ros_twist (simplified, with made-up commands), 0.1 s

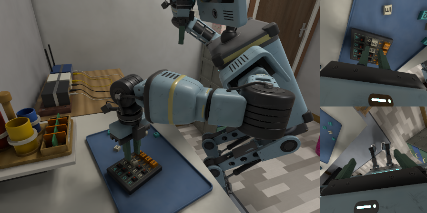R 363 37 326, 0 0 -100, 0 -100 0, 110. L 475 505 61, -1 1 -100, -56 -83 -1, 25. Base. Camera 341 932 467, 11 -87 -48, -99 -14 2

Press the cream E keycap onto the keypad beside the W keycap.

right_twist: {linear: {x: 0.000, y: 0.000, z: 0.000}, angular: {x: 0.00, y: 0.00, z: 0.00}}
right_gripper: {position: 0.110}
left_twist: {linear: {x: 0.141, y: -0.122, z: 0.002}, angular: {x: 0.00, y: 0.00, z: 0.59}}
left_gripper: {position: 0.025}
cmd_vel: {linear: {x: 0.000, y: 0.000}, angular: {z: 0.00}}
